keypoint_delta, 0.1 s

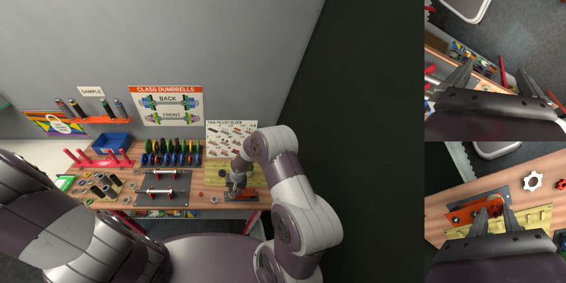R 115 711 355, -1 100 0, -99 -1 11, 35. L -402 637 141, 1 100 0, -91 0 -42, 94. Base. Camera 1540, 0 70 71, 100 0 0

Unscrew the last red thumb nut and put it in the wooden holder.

R500500500466500504535501496 L500500500 B500500500
